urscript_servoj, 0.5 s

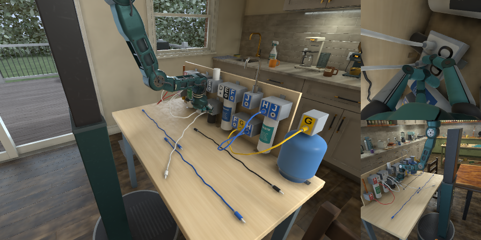R joints -1 13 75 10 -86 7, 547 40 108, 66 7 -75, 74 -19 64, 22, tips 0 29 107, 10 6 150, -14 8 152. Torso joints 839. Base. Camera -134 -735 579, 47 75 -46, 85 -53 0
servoj([-0.0261, 0.2271, 1.3056, 0.1759, -1.5047, 0.1144])
rq_move(218)
set_thumb([0.000, 0.029, 0.107])
set_index([0.010, 0.006, 0.150])
set_middle([-0.014, 0.008, 0.152])
set_torso([0.839])
set_base([0.000, 0.000, 0.0000])

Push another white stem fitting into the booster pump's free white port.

servoj([-0.0284, 0.2059, 1.3429, 0.1745, -1.5046, 0.1203])
rq_move(243)
set_index([-0.006, -0.004, 0.139])
set_middle([0.006, -0.003, 0.141])
set_base([0.000, 0.000, -0.0003])
